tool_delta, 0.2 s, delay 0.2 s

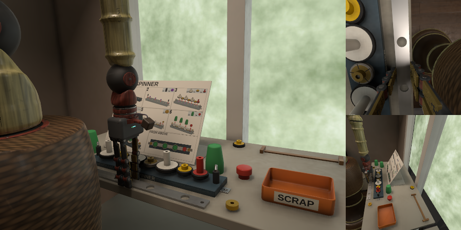R -134 316 657, 0 100 0, -54 0 -84, 33. Camera 338, -1 21 98, 100 4 0

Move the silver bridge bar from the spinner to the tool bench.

R500500500500500500511
